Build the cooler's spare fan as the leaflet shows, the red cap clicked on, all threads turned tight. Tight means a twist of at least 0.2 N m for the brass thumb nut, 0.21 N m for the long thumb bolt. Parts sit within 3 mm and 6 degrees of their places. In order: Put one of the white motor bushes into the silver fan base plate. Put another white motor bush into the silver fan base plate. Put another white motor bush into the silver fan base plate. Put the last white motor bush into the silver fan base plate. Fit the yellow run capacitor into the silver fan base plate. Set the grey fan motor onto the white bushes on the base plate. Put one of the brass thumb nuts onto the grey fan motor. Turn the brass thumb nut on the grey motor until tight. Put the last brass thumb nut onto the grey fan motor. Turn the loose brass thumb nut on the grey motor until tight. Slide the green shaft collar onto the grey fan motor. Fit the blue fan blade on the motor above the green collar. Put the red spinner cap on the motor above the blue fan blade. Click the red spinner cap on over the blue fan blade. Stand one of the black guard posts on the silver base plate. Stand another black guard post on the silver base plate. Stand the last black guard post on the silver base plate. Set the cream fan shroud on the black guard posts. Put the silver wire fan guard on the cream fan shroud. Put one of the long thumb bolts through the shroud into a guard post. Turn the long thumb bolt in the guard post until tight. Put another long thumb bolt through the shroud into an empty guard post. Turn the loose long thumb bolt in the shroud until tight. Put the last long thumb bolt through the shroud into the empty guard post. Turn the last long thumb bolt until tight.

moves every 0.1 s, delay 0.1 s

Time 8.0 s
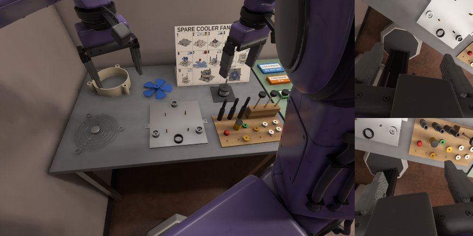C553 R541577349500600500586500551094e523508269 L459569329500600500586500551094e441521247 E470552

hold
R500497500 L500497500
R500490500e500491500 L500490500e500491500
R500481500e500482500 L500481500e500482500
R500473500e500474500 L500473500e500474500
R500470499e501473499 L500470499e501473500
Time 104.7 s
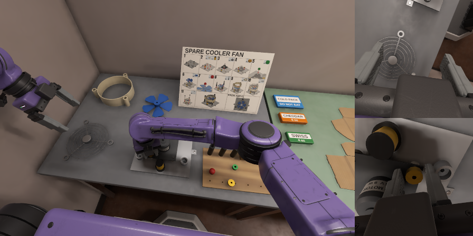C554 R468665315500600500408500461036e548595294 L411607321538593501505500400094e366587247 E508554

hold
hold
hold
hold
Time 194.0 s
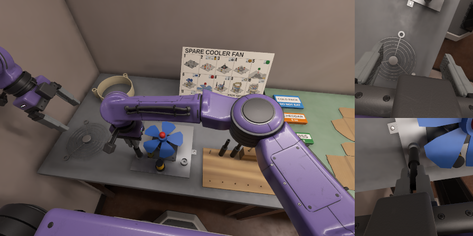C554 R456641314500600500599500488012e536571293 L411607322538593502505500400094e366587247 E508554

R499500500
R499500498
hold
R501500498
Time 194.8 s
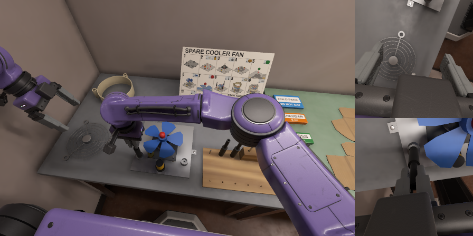C554 R456641314499600500599501488012e536570293 L411607322538593502505500400094e366587247 E508554

R501500502
R500500501
R499501500
R499503499
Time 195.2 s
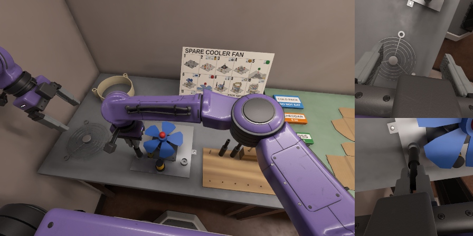C554 R456641314499600500599501488012e536571294 L411607322538593502505500400094e366587247 E508554

R500504499
R500505500
R501505500
R500505500
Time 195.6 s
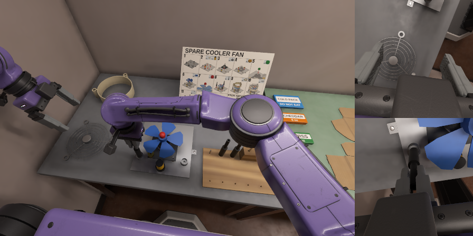C554 R456642314500600500599500488012e536571293 L411607322538593502505500400094e366587247 E508554

R500504500
R500502500
hold
hold
R501500500500500500513
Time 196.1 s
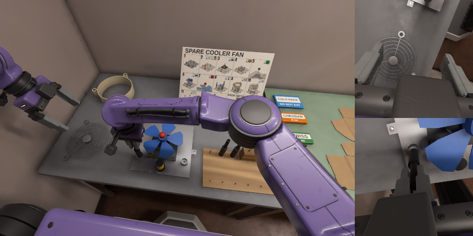C554 R456644314500600500599500488012e536572293 L411607322538593502505500400094e366588247 E508554

hold
hold
hold
R500494500
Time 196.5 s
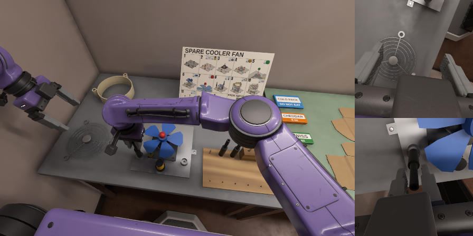C554 R456644314500600500599500488025e536572293 L411607322538593502505500400094e366587247 E508554

R500482500e502492500
R500466500e503486500
R502451501e505477499
R507444507e507474499
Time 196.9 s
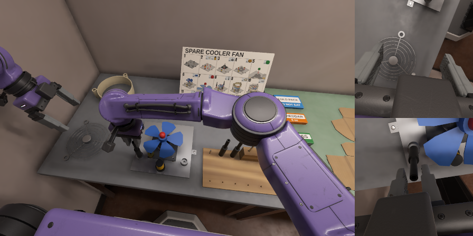C554 R456636314500600500599500488025e536569293 L411607322538593502505500400094e366588247 E508554

R515446517
R529460523
R545482522e540490506
R559500516e555498508
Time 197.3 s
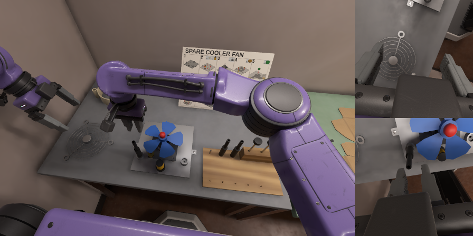C554 R462619320500600500599501488025e541560294 L411607322538593502505500400094e366588247 E508554

R566509507e563502506
R569510501e566502501
R569511495e567502495
R568511493e565504490
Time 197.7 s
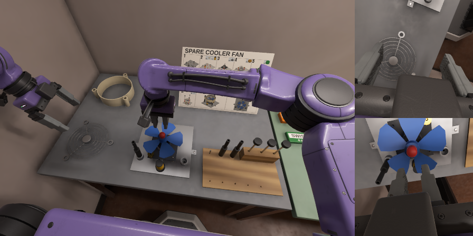C554 R485621323499600501599501488025e562560296 L411607322538593502505500400094e366588247 E508554

R567511493e563505485
R568511494e560507481
R569512494e559508476
R569512493e556510472
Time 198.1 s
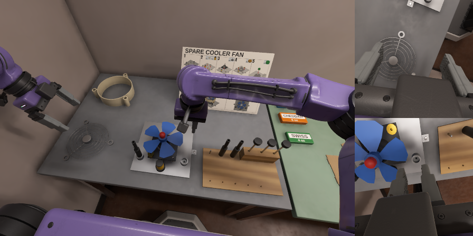C554 R509625321499600501599501488025e585561291 L411607322538593502505500400094e366588247 E508554

R568512493e553511468
R566512493e549511465
R561514494e543513465
R551516495
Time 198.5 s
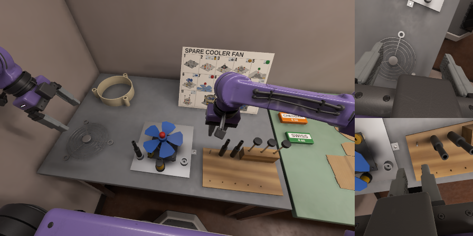C554 R533628319499600501599501488025e605565281 L411607322538593502505500400094e366587247 E508554

R536517496
R520515497
R508509499
hold
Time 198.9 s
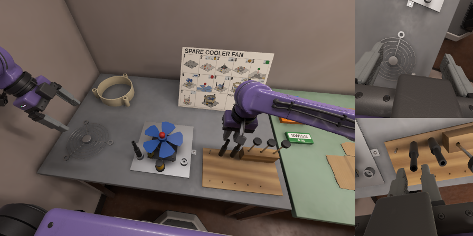C554 R545634318499600500599501488025e614569272 L411607322538593502505500400094e366588247 E508554

hold
hold
hold
R500507500
R499515500
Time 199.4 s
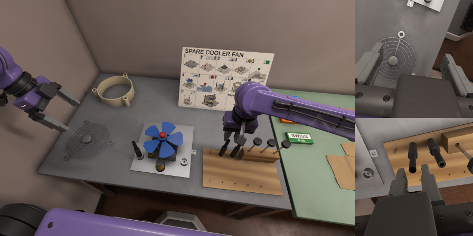C554 R545634318500600500599500488025e615569272 L411607322538593502505500400094e366588247 E508554

R498523499
R499525499e498513503
R499522500e499513502
R500517500
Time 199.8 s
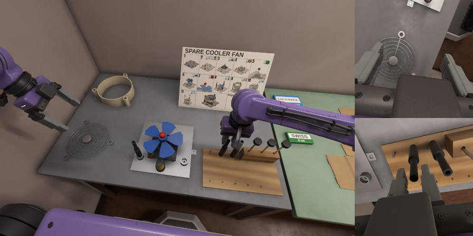C554 R545642318500600500599500488025e614572272 L411607322538593502505500400094e366588247 E508554

R500509500
hold
hold
R500500500500501500475
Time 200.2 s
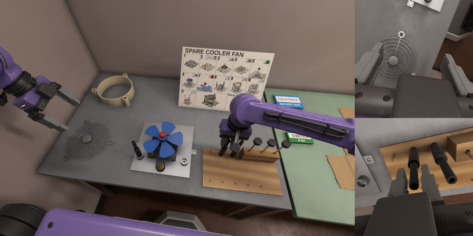C554 R545645318500600500599500488025e614575273 L411607322538593502505500400094e366587247 E508554

hold
hold
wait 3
R500488500
R500475500
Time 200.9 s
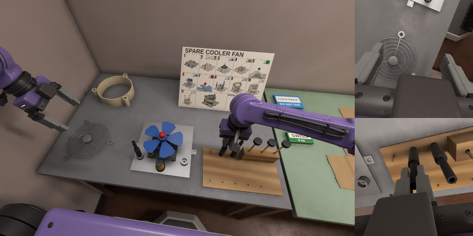C554 R545645318500600500599500487012e614574273 L411607322538593502505500400094e366587247 E508554

R500457501e501480497
R499450503500501500500e498477499
R496456519500504500500e489481509
R489471535499507500500e479487521
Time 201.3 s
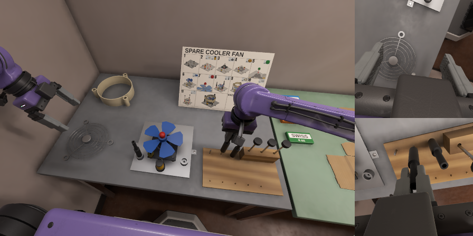C554 R545633319500600500599500487012e614569272 L411606322538593502505500400094e366587247 E508554

R474489543499510500500e465491533
R459499541500512500500e457495537
R447505534501514500500e450496537
R442506529502515500500e447500534
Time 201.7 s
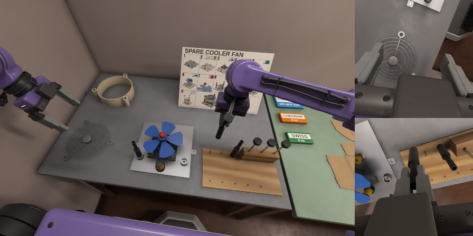C554 R537626331500600499597500477012e604564281 L411607322538593502505500400094e366588247 E508554

R440507525502515500500e446501529
R440507523501515500500e443502525
R440507523501515501500e441503521
R440507524501514500500e436506517
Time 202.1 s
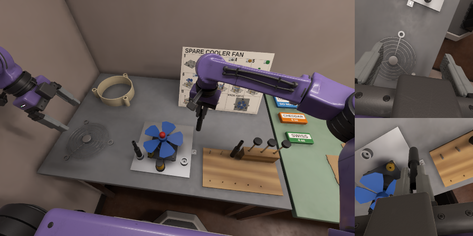C554 R516628341500600499591499459012e584564292 L411607322538593502505500400094e366587247 E508554

R440508524501513500500e433509512
R442510522501512500500e432513507
R450515519501509501500
R461519515501506501500
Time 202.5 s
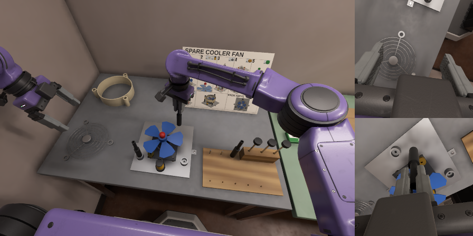C554 R495631349501600499583499445012e560567297 L411607322538593502505500400094e366587247 E508554

R477521509
R490520504501502500500
R499513501
R501507500
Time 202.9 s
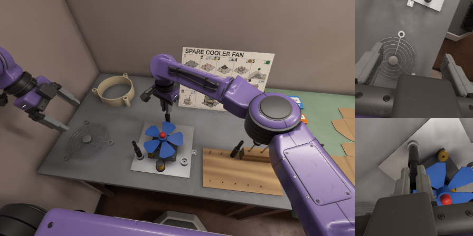C554 R485638353500600499580500440012e546573296 L411607322538593502505500400094e366588247 E508554

hold
hold
hold
hold
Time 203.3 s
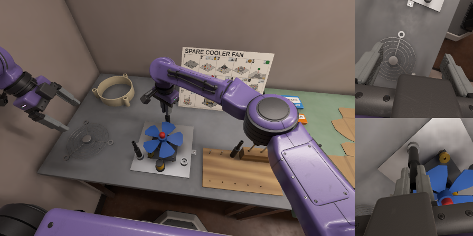C554 R485639353500600500580500440012e546573296 L411607322538593502505500400094e366588247 E508554

R500500500
R500501500
R500503500
R500505500
R500506500
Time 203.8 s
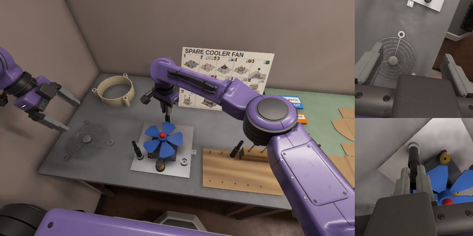C554 R485640353500600500580500440012e545574296 L411607322538593502505500400094e366588247 E508554

R500506500
R500505499
R500505499
R501506499
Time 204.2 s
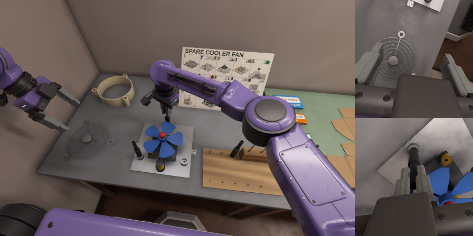C554 R485642353500600500580500440012e545575296 L411607322538593502505500400094e366588247 E508554

R501506500
hold
hold
hold
R500501500500500500513
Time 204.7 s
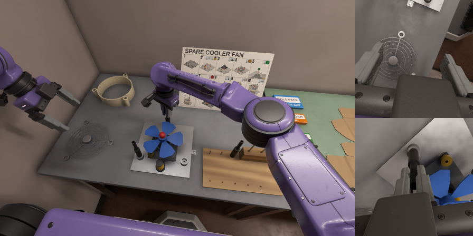C554 R485644353500600500580500440012e545575296 L411607322538593502505500400094e366588247 E508554

hold
hold
hold
R500493500
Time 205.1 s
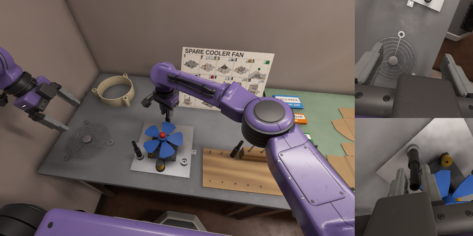C554 R485644353500600500580500440025e545575296 L411607322538593502505500400094e366588247 E508554

R500482500500499500500e503494500
R502468501500497500500e506488500
R506456502500496500500e509482500
R517454505500494500500
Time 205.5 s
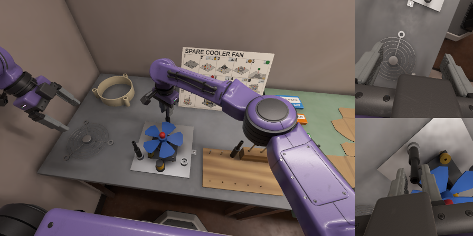C554 R485639353500600500580500441025e546574296 L411607322538593502505500400094e366588247 E508554

R532462507500493500500
R546477503500491500500
R554489492500491500500e559489499
R557496480499490500500e568494494
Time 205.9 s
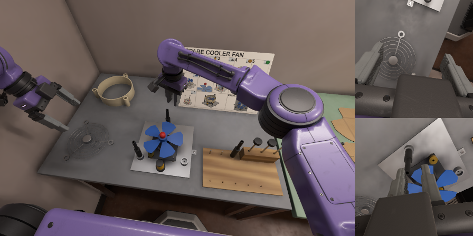C554 R494625355500600501585500448025e555566297 L411607322538593502505500400094e366588247 E508554

R556498470499489500500e569496489
R554498466499489500500e566495483
R552498464499489500500e563497478
R552499464499489500500e558499475
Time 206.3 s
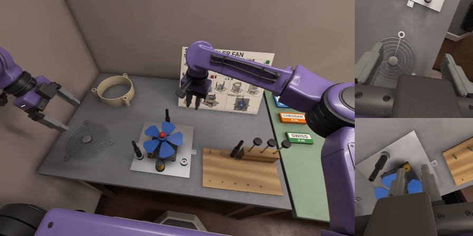C554 R514623347500600501591501459025e579564294 L411607322538593502505500400094e366587247 E508554

R552499464499489500500e555501471
R552500464499489499500e552502467
R552500464499490499500e550504463
R552502464499490499500e547507460
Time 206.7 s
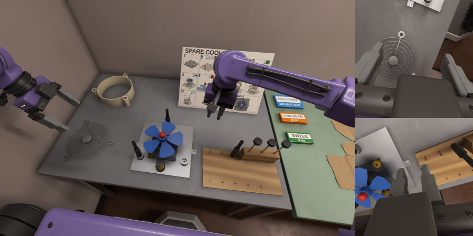C554 R532623334499600501596501472025e600563284 L411607322538593502505500400094e366587247 E508554

R551506464499491500500
R547514467499492500500
R539523473499494500500
R527528481499495499500
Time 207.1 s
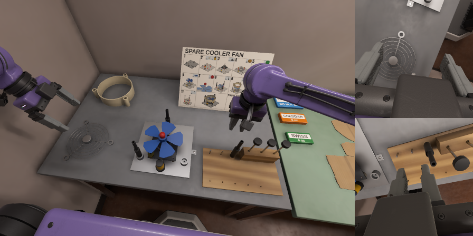C554 R551624322499600501599501483025e617567269 L411607322538593502505500400094e366588247 E508554

R514527490499497499500
R505520496
R501511499
hold
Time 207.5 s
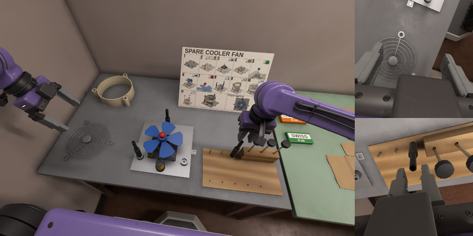C554 R558634317500600500599500488025e621571262 L411607322538593502505500400094e366588247 E508554

hold
hold
hold
R499507500e500507501
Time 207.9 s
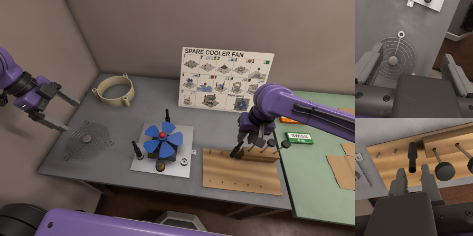C554 R558635317500600500599500488025e621571263 L411607322538593502505500400094e366588247 E508554

R498514500
R498522499500499500500
R499524500500499500500
R500522500
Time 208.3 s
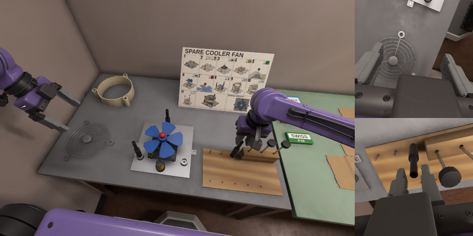C554 R557640317500600500599500488025e621574263 L411607322538593502505500400094e366588247 E508554

R500516500
R500509500
R500504500
hold
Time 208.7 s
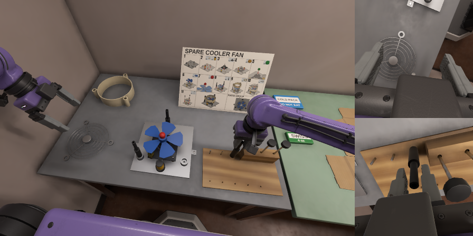C554 R557646317500600500599500489025e621576264 L411607322538593502505500400094e366588247 E508554

R500500500500500500475
hold
hold
hold
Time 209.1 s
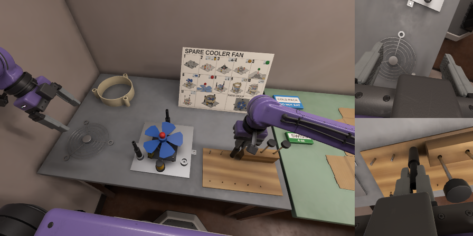C554 R557646317500600500599500489012e621576264 L411607322538593502505500400094e366588247 E508554

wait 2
R500489500
R500476500
R500460500e502485496
R497452499e500482498
R485452497e494480506
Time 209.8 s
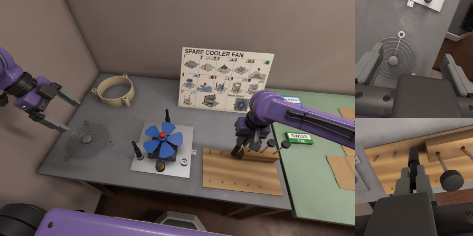C554 R557639317500600500599500489012e621573263 L411607322538593502505500400094e366588247 E508554

R469458495e486478517
R454474493e479483527
R445489492e473488533
R440501491e468492536
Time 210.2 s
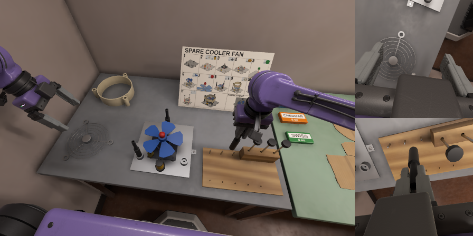C554 R548623316500600500599500489012e617565268 L411606322538593502505500400094e366587247 E508554

R440507491e464495536
R440509491e462496534
R441511491e457499533
R441514491e457501530
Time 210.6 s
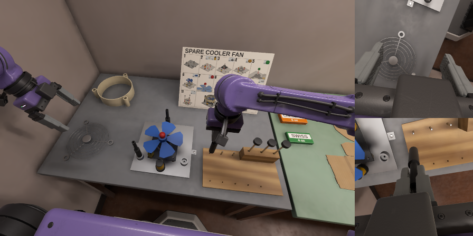C554 R527625312501600500599499489012e604563280 L411607322538593502505500400094e366587247 E508554

R444518492e456504527
R456524493e463510521
R470528496e473516515
R485528497
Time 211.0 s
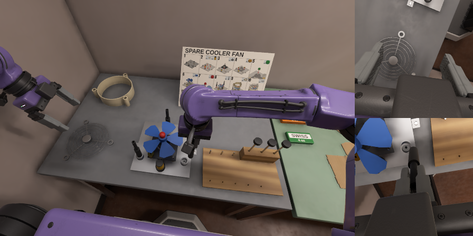C554 R508630309501600500599499489012e589563290 L411607322538593502505500400094e366587247 E508554

R494522499
R499513500
hold
hold
